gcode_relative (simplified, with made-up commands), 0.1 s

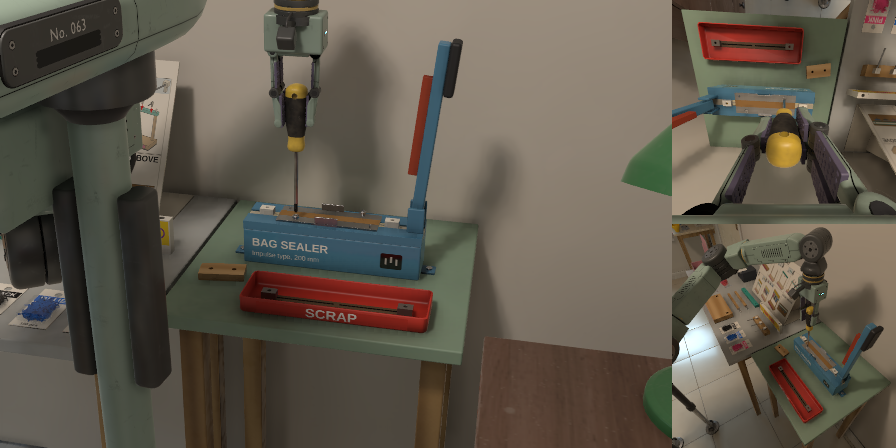R 730 -60 250, 1 0 -100, -17 99 0, 30. Base. Camera -449 -498 642, 87 27 -41, 31 -95 3

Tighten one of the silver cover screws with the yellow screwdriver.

G91 G1 X0.6 Y-0.8 Z-0.1 A0.0 B0.0 C12.5 S0.8
